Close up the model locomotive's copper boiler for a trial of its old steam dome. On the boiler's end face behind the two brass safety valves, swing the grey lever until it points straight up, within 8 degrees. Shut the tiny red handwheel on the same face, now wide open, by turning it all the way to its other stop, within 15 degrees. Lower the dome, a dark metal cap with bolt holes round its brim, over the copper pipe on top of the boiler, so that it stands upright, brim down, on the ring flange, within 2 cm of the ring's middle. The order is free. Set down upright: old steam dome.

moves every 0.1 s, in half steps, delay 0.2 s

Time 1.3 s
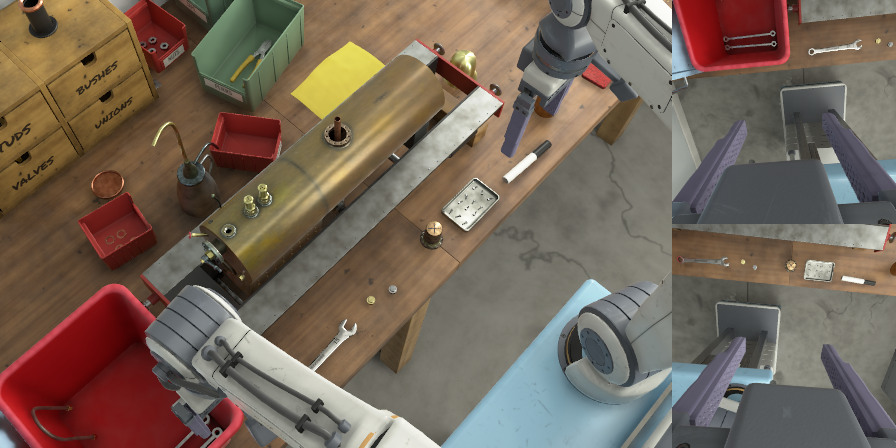C563 R564705386500600500569500573080e595641320 L472717299500600500569500573080e530640256

hold
L498506505503498497500
L497514514508494493491
L491530533518486485500
L486548553527478475493
L480564572536470465500
L475574585543466460493
L472578590546462457500
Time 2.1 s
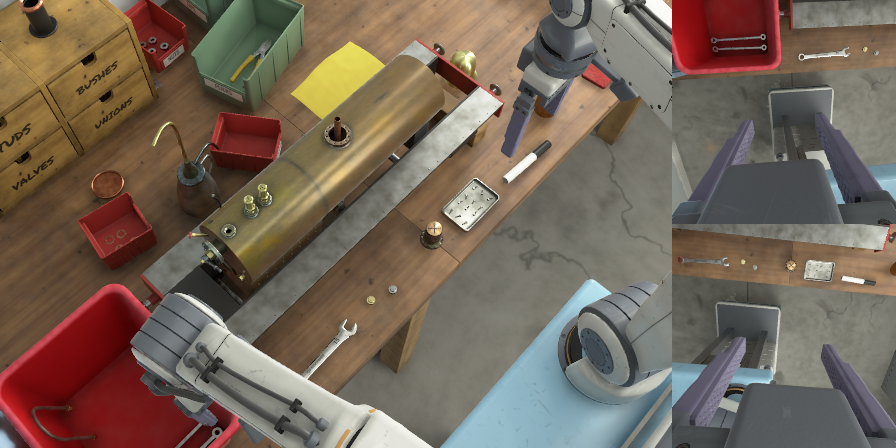C563 R564705386500600500569500573080e595641320 L470722304509599510562487577064e523641261

L471580592547462456493
L469578593547462456500
L467578594547460456492
L467576592547460456500
L467576592547460456493
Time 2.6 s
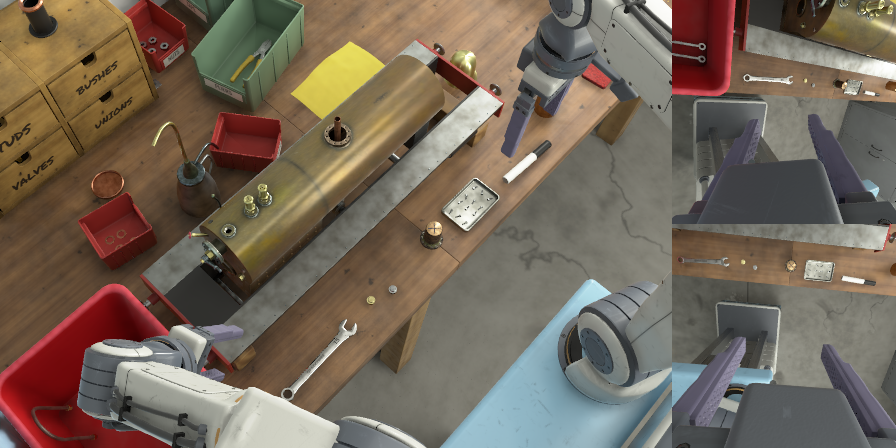C563 R564705386500600500569500573080e595641320 L465737322530585544532448579042e501647269

L464574591547462456500
L462574592547460456495
L465572593546462457500
L470570595543464460500
L480562593535470467500
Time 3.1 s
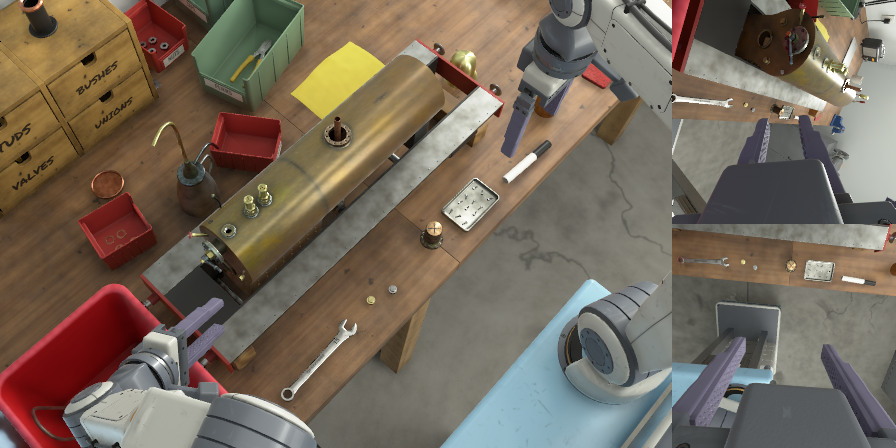C563 R564705386500600500569500573080e595641320 L458752341536555575493421561030e477663276

L494554590527478477500
L504540578518486485500
L512528564510492492497
L510516543
L507508525
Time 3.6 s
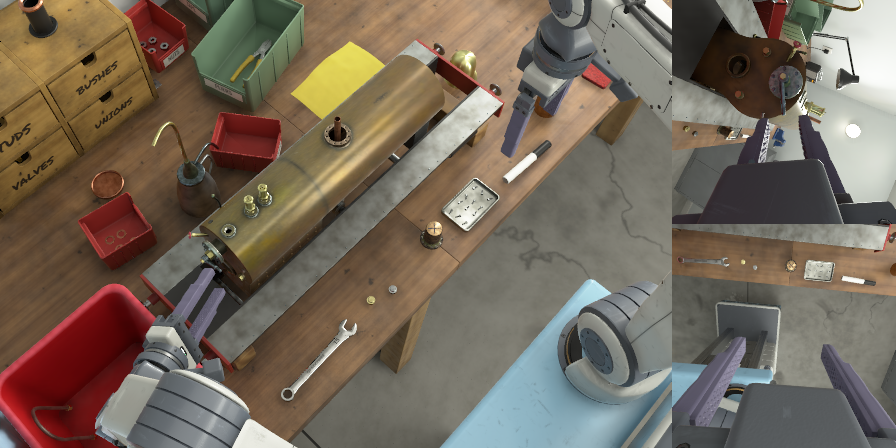C563 R563705386500600500569500573080e595641320 L455763358530532590468414541030e467679287

hold
hold
hold
hold
hold
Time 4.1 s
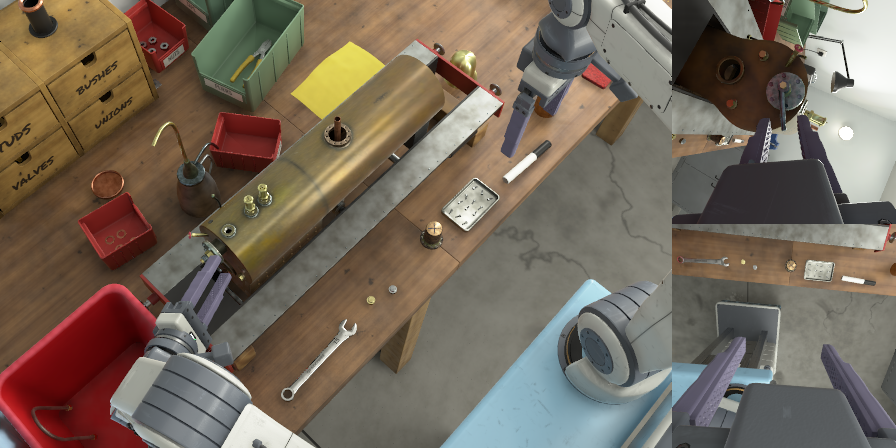C563 R564705386500600500569500573080e595641320 L456765362529530591467414539027e467680289

L500500500500500500473
hold
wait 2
L500498500497500499500
L498496501493500494500
L498494501486500486500
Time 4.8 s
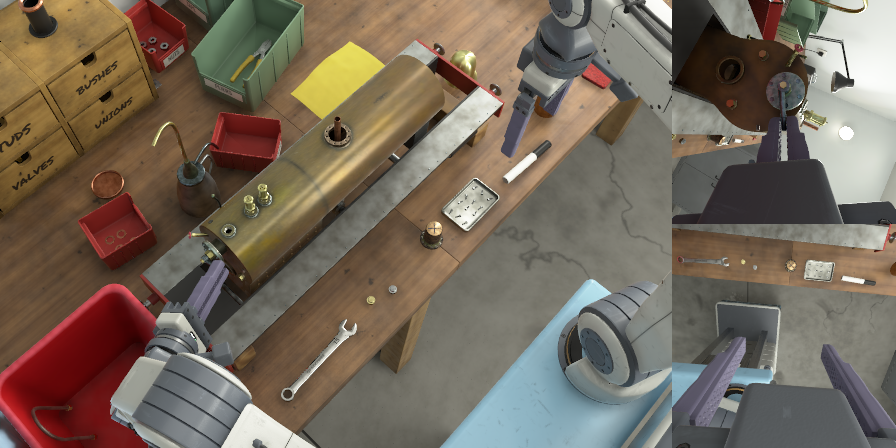C563 R564705386500600500569500573080e595641320 L456765362529530591467414539006e468680289

L495488504472500472500
L492484507462500461500
L491482510454500453500
L489484511453500450500
L488484513452498448500
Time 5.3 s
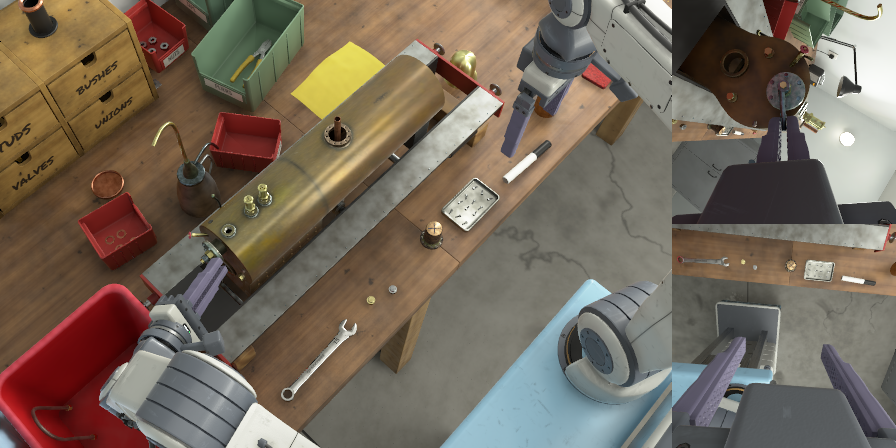C563 R564705386500600500569500573080e595641320 L455763363535539585455427552006e470677289

L486486514450498447500
L486488514450498447500
L484490515450498447500
L485492516450496447500
L485494516453496450500
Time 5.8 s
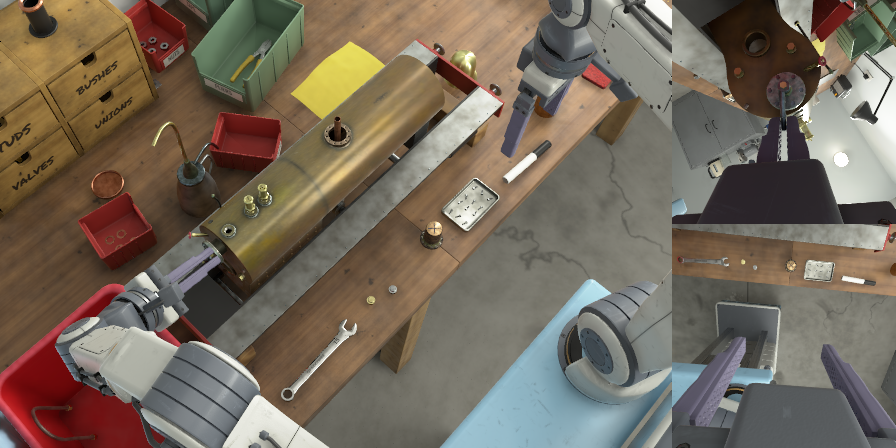C563 R564705386500600500569500573080e595641320 L453760365552550569437468570006e468683293

L488498513460498457500
L493500509471498468500
L496500506482498481500
hold
hold
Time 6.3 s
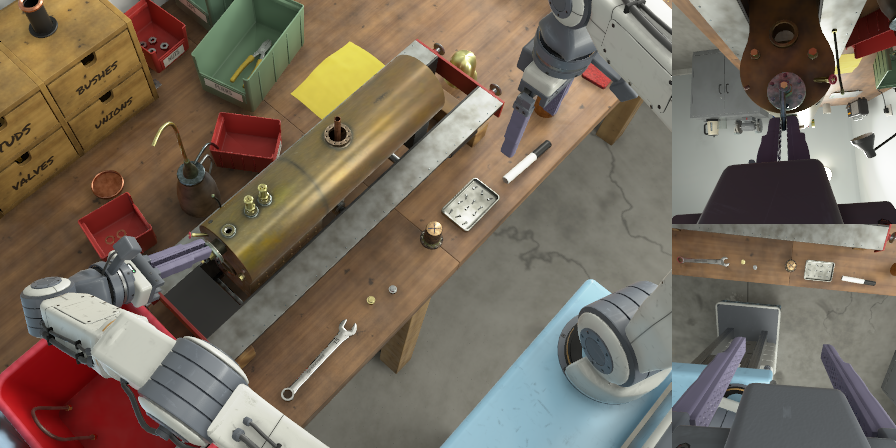C563 R564705386500600500569500573080e595641320 L450760367566550556433507574006e464696297

hold
hold
L497500503497498499517
hold
hold
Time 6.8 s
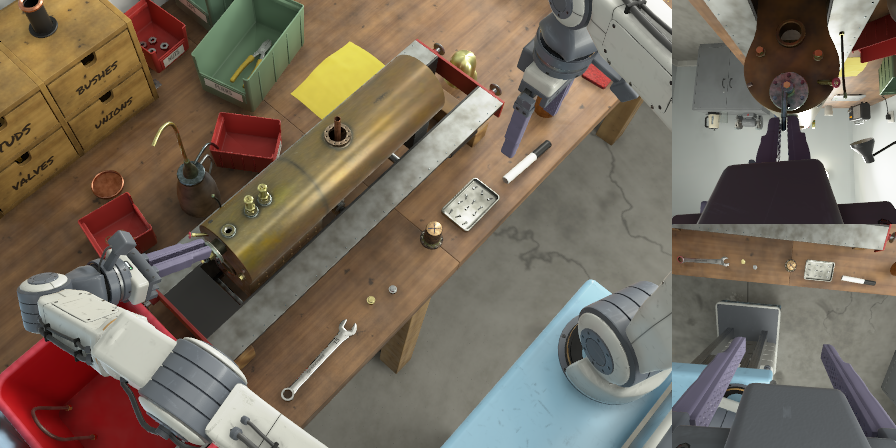C563 R564705386500600500569500573080e595641320 L450759368567550555433510573012e464697298

hold
hold
L497496497501502504500
L493488488504508509500
L485482482508516521500
L475482484510526531500
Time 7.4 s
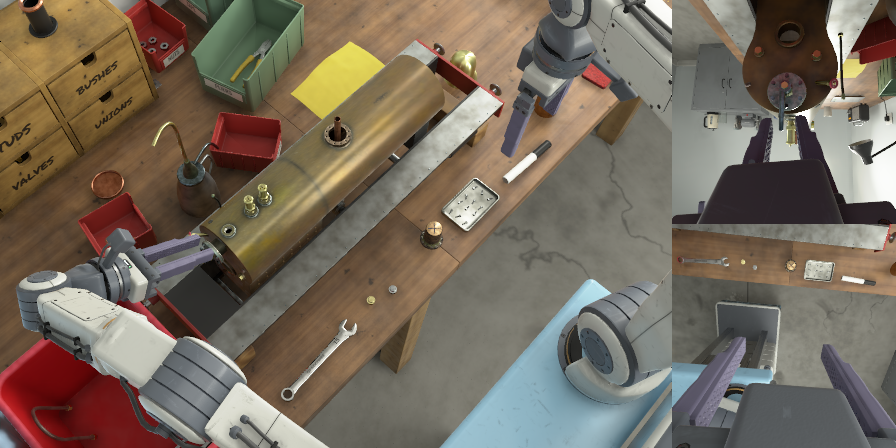C563 R564705386500600500569500573080e595641320 L450759367567551554433510574024e464696298

L469494497509534541500
L471510513510538548500
L475524529512540553500
L477532535514542554500
L476534539514542554500
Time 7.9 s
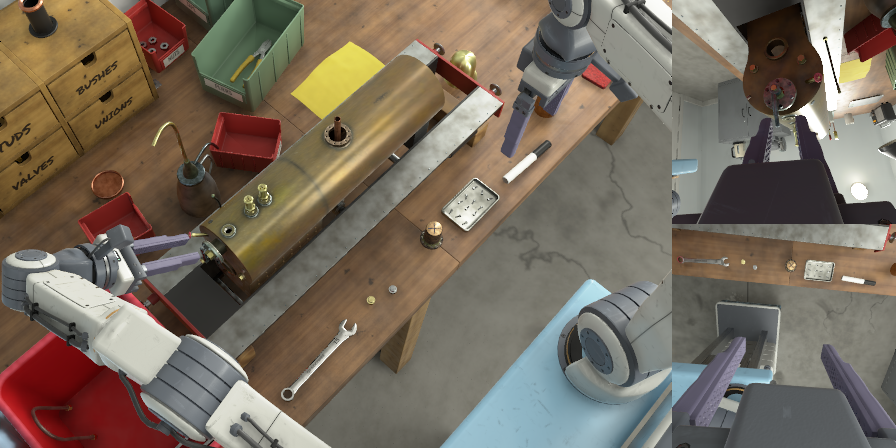C563 R564705386500600500569500573080e595641320 L445759367562565544451489586024e464699300

L477536541513542555500
L483540541510538550500
L492546540509532541500
L500546534507522529500
L507542525
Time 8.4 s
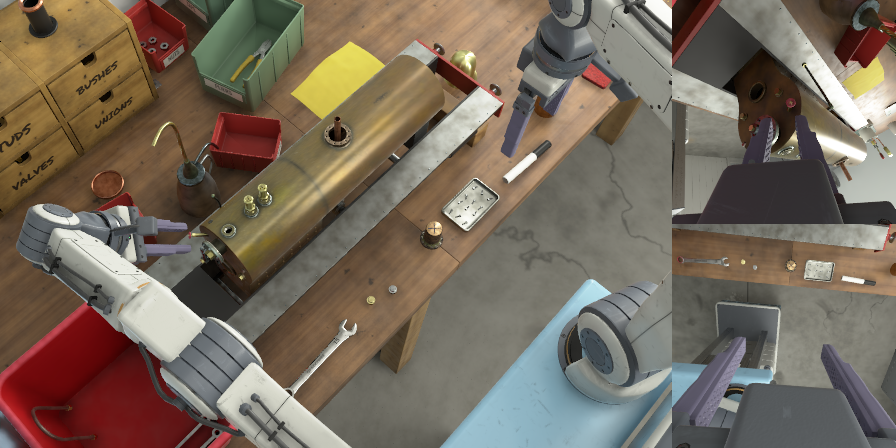C563 R564705386500600500569500573080e595641320 L441766375547581535483470594024e468705307

L508528514
L507516506
L503506503
hold
hold
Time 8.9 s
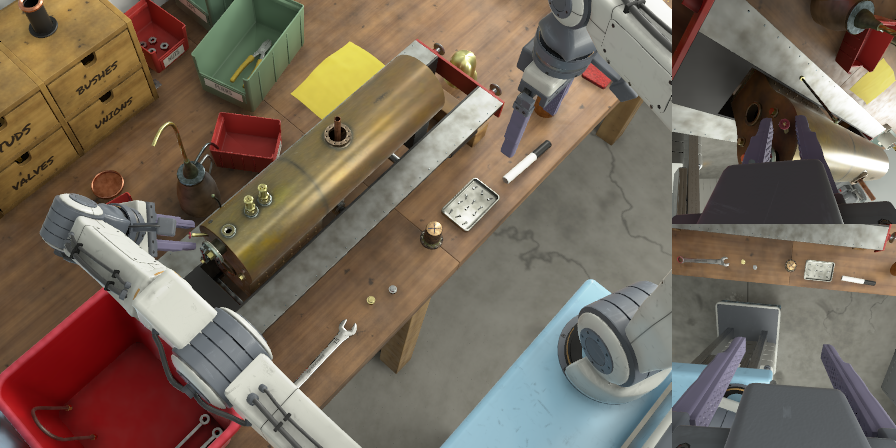C563 R564705386500600500569500573080e595641320 L442772378542584534491467594024e469705309

hold
L500500500500500500476
hold
hold
hold
L500500500503502501500
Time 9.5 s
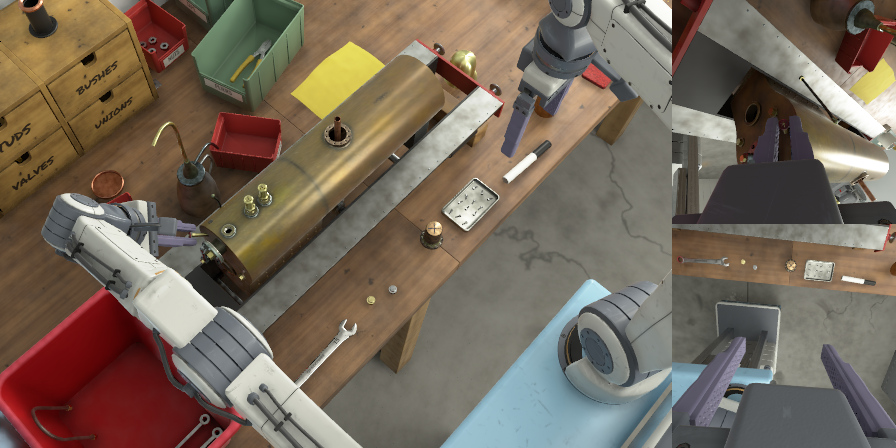C563 R564705386500600500569500573080e595641320 L442772378542584534490467594011e469706309

L500500500511504502500
L500500500526508505500
L501500502545516511500
L499498503561522513500
L499498503573526517500
L499498503579526517500
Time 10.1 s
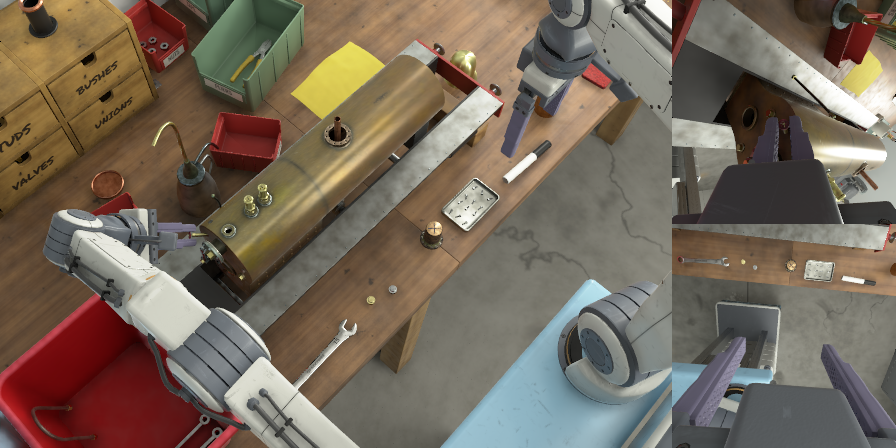C563 R563705386500600500569500573080e595641320 L442772378542578547499449586011e469697305

L499498503582526518500
L499498503583528520500
L499498503583528520500
L499498503583528520500
L499498503583528520500
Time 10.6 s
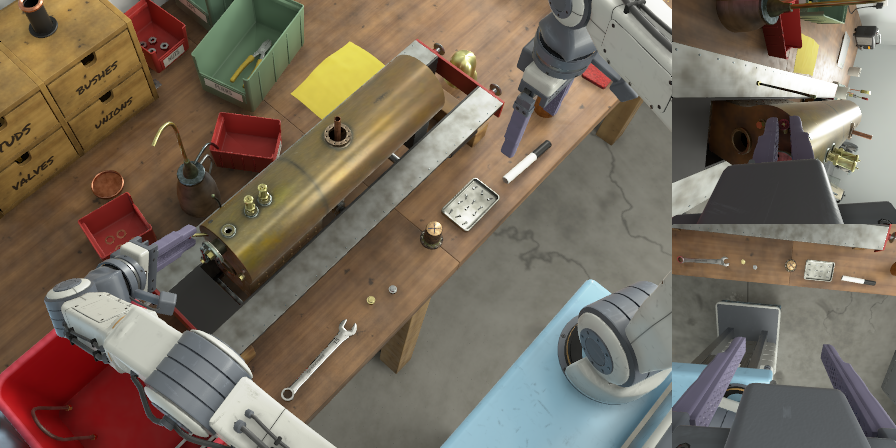C563 R564705386500600500569500573080e595641320 L442772379546549574519413546011e464699299

L499498503578526519500
L501498502566522515500
L501498502549516511500
L501498502531510508500
L501498502515504505510
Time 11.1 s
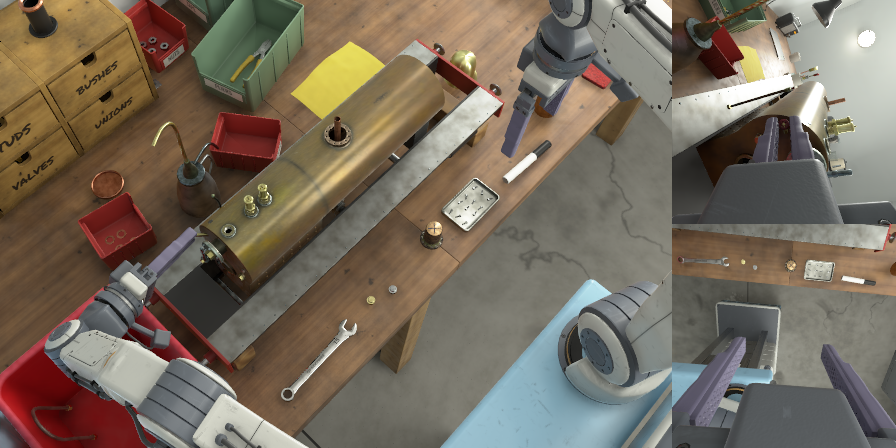C563 R564705386500600500569500573080e595641320 L442771379555516582533406496011e459718297

hold
hold
hold
L500500500497500499500
L500500500490498497500
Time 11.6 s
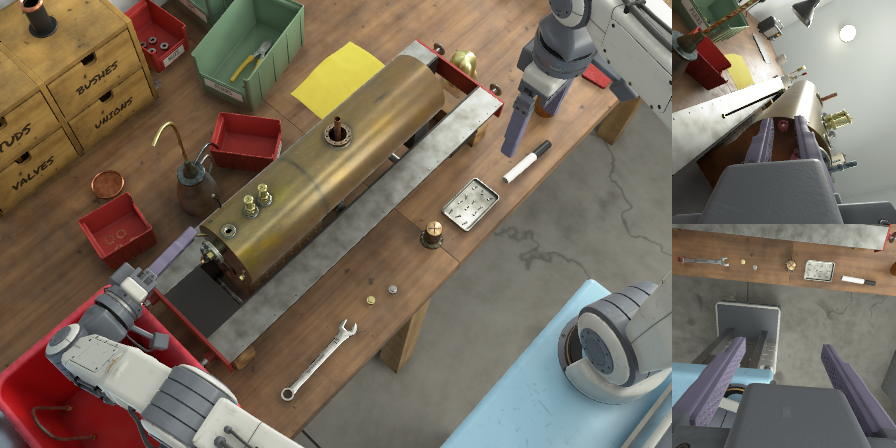C563 R563705386500600500569500573080e595641320 L442771379556512582535407489021e458722297

L500500500479494495500
L498500501460488492500
L500502500444480487500
L500502500430476486500
L502502499423474484500
L499502498421474483500
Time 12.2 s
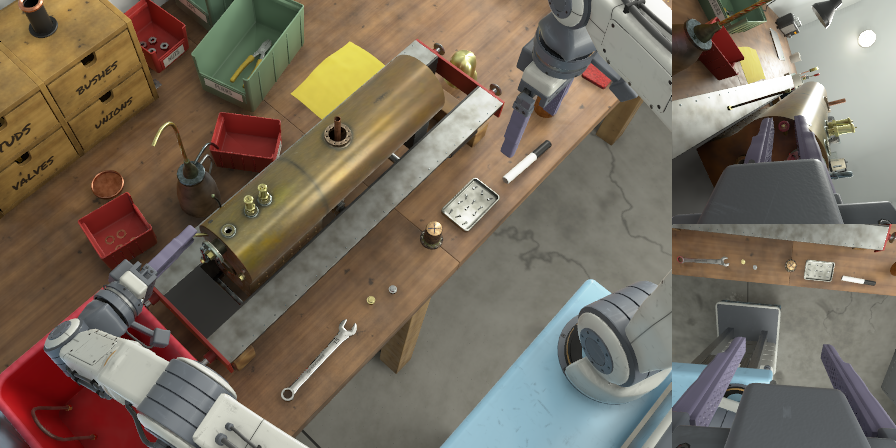C563 R563705386500600500569500573080e595641320 L442771379552527581530405512021e460708298

L499502496421472483500
L499502498421472483500
L499500498426474486500
L500500500440478489500
L497500499456484491500
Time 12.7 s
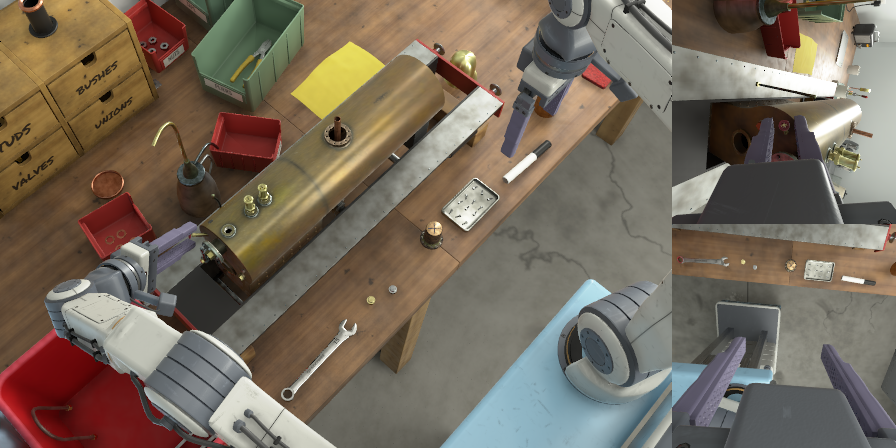C563 R564705386500600500569500573080e595641320 L442772379544561566513423563021e467695301

L499500498474490495500
hold
hold
hold
hold
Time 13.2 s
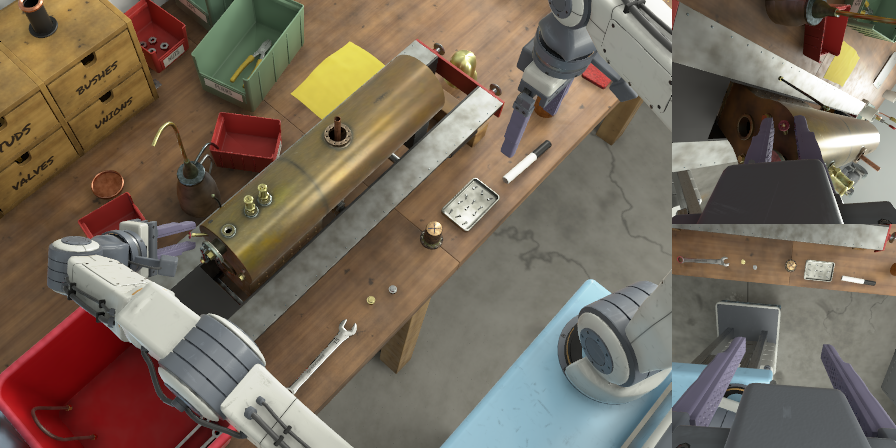C563 R563705386500600500569500573080e595641320 L442772379542574553503441581021e469695304

L500500500500500500479
hold
hold
hold
L500498500502500499500
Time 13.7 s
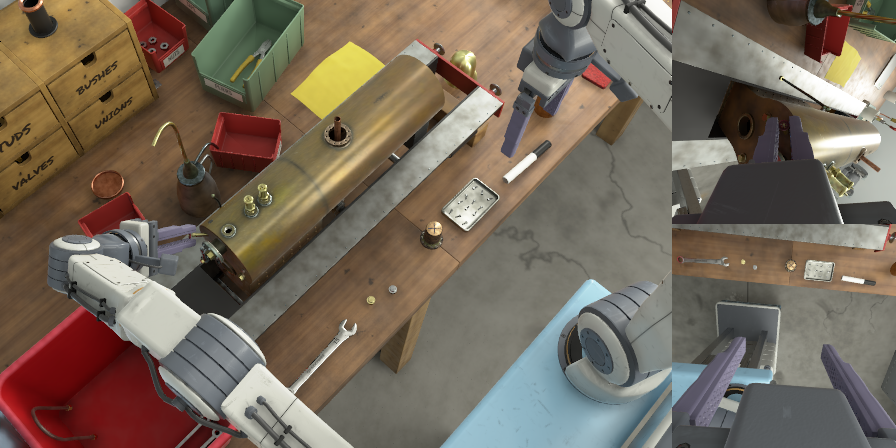C563 R564705386500600500569500573080e595641320 L442772379542574553503441581011e469695304

L501498502509502501500
L501498502519506504500
L501498502535512508500
L499498503549516511500
L499496503561520513500
L499496503565522514500
L499496503568524515500
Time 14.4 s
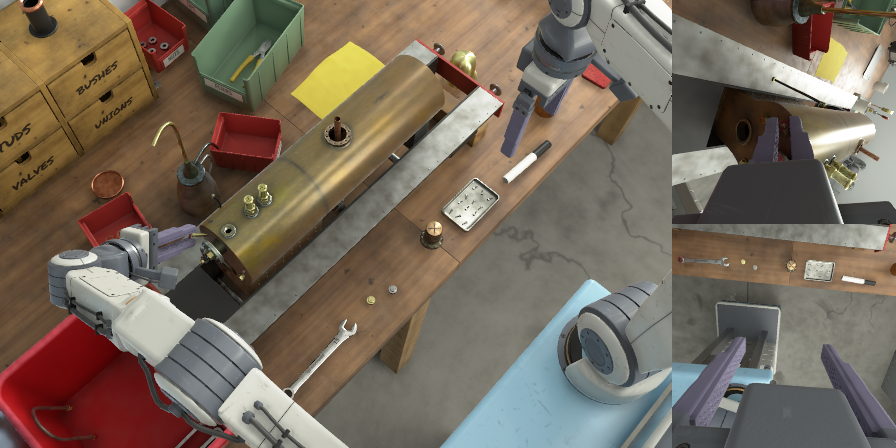C563 R563705386500600500569500573080e595641320 L442772379542565563510427568011e467695301

L501496502570524516500
L501496502568522517500
L501496502565520514500
L501496502552516512500
L501496502538512509500
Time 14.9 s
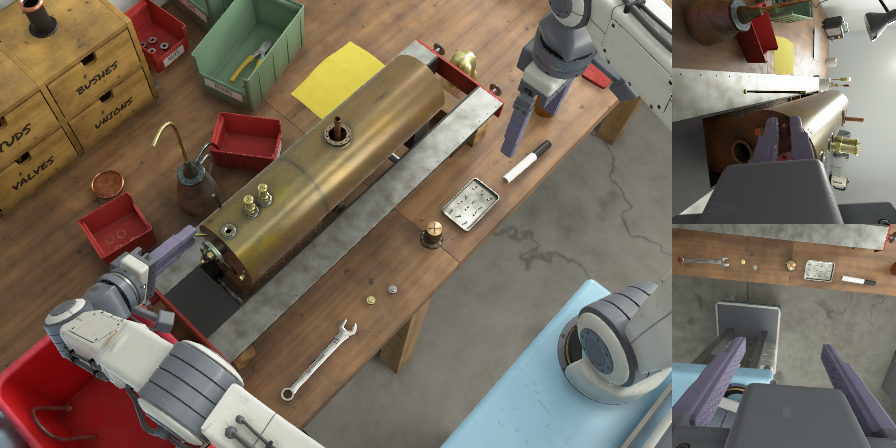C563 R563705386500600500569500573080e595641320 L442771379549536579526407526011e461706298

L501496502524508506500
L501496502511504502510
hold
hold
hold
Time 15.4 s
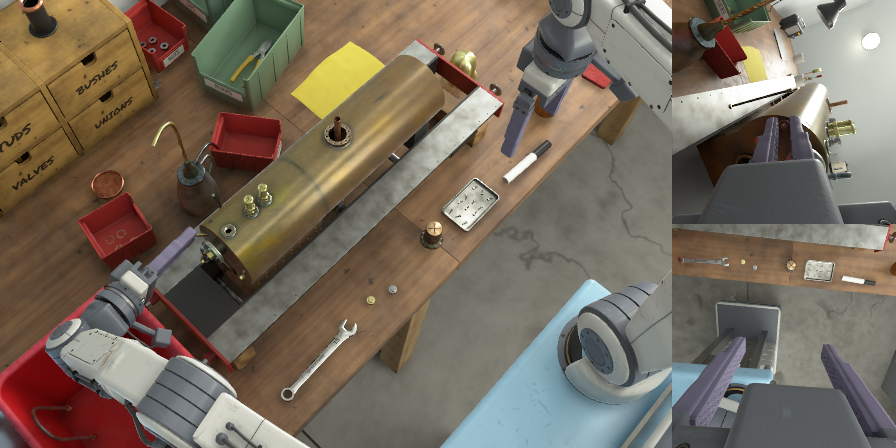C563 R563705386500600500569500573080e595641320 L442771379553522582532405504021e459713297

hold
L500502500490498497500
L500502500479494495500
L500502500460486492500
L502502499444480487500
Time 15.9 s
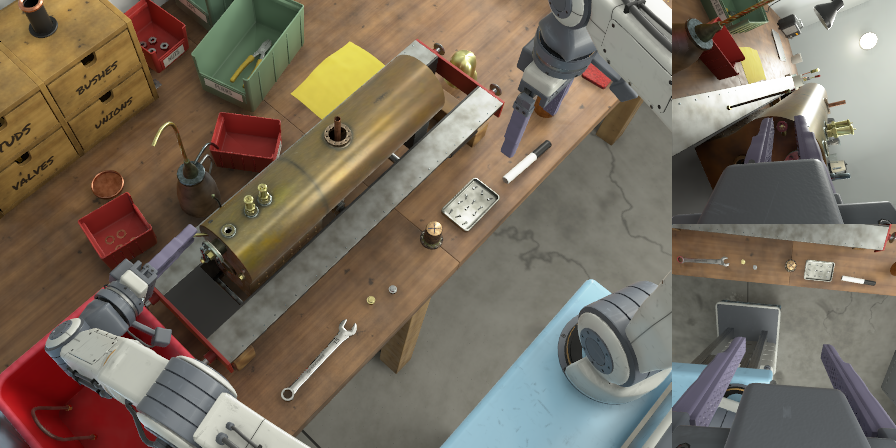C563 R563705386500600500569500573080e595641320 L442771379553523582531405506021e459712297

L499502498430476486500
L499502498423474484500
L499502498419474484500
L499500498419474484500
L499500496421472483500
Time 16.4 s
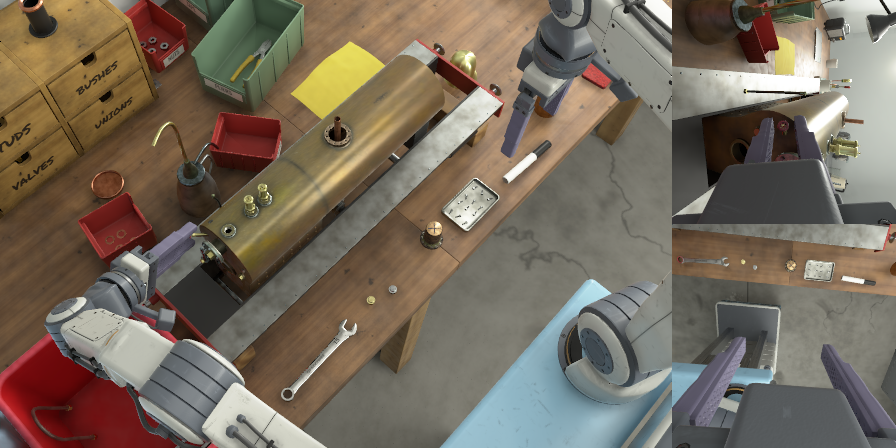C563 R563705386500600500569500573080e595641320 L442772379545550574519414547021e465697300

L499500496425474484500
L499502498439478487500
L499502498456482491500
L499500498474490495500
L499500498
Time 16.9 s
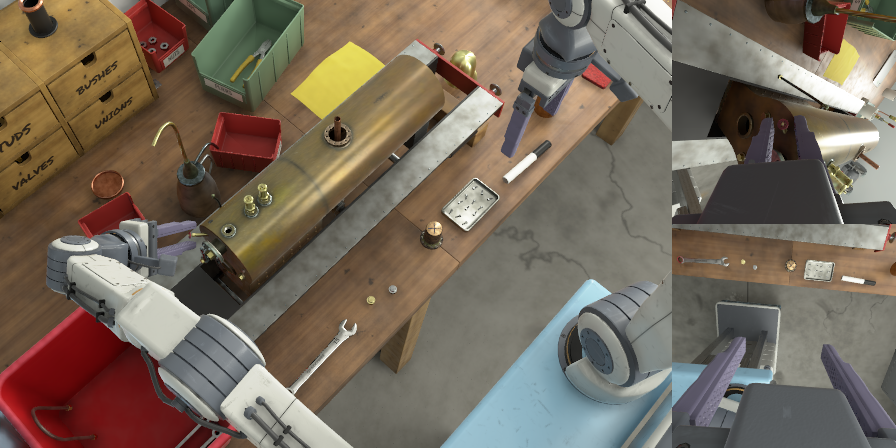C563 R564705386500600500569500573080e595641320 L442772379542576549500446584021e469698305

hold
hold
hold
L500498500500500500479
L500500500
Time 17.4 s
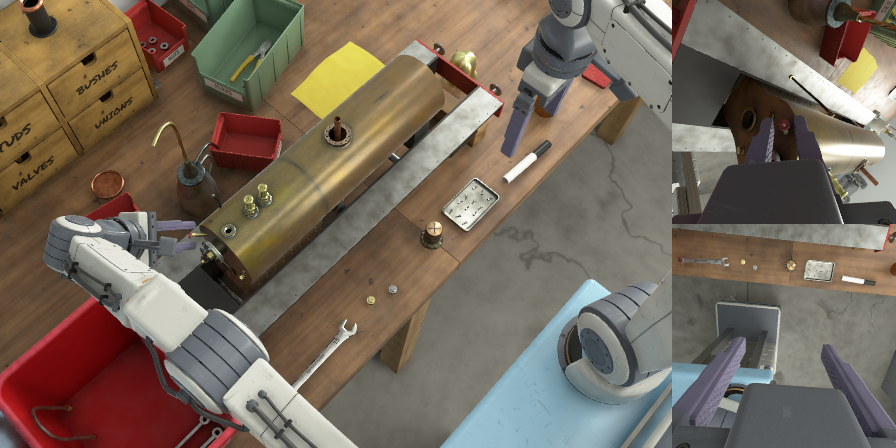C563 R564705386500600500569500573080e595641320 L442772379542579544497453588021e469699306

hold
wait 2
L500500500507502502500
L500498500516504502500
L501498502533510507500
L501498502551518510500
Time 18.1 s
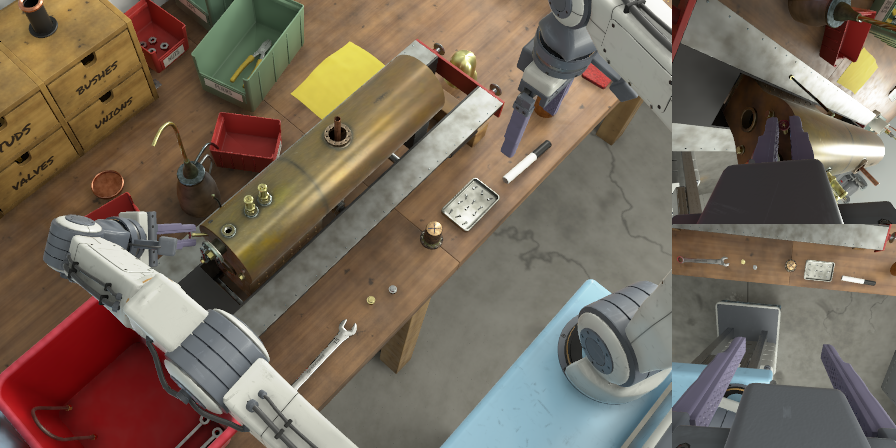C563 R564705386500600500569500573080e595641320 L442772379542579545497452588011e469698306

L501498502568524515500
L501498502577526517500
L501498502580526519500
L501498502580526519500
L501496502580528519500
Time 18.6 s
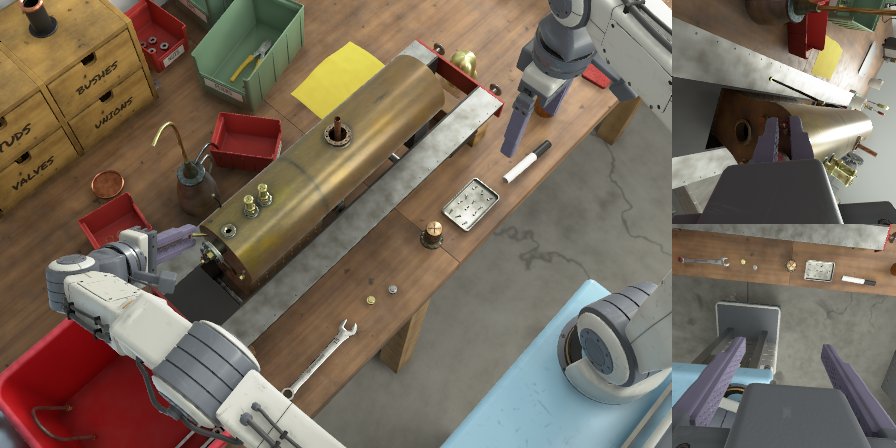C563 R563705386500600500569500573080e595641320 L442772379544561566512423563011e465696300

L501496502580528519500
L501496502573524517500
L501496502559520514500
L501498502540512508500
L502498499521508505510
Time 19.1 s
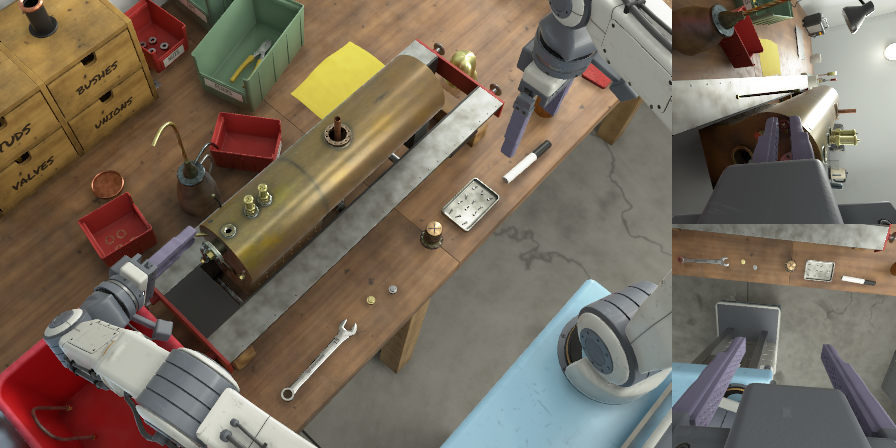C563 R564705386500600500569500573080e595641320 L442771379552527581529405513012e459712297

L502498499510502503509
hold
hold
hold
hold
